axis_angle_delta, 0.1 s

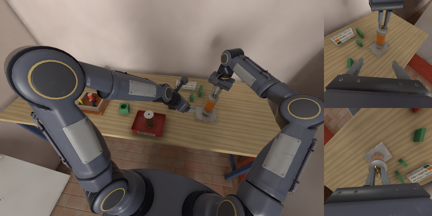R 609 -154 196, -1 0 -100, 45 89 0, 16. L 477 -7 223, 49 -49 -72, -70 -71 0, 85. Base. Camera 46 17 722, 60 14 -79, 23 -97 0

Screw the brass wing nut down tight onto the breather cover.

right position: 0.1 0.0 0.0; rotation: -0.02 -0.03 -1.00 21.0; gripper: 0.0
left position: 0.0 0.0 0.0
base: 0.0 0.0 0.0
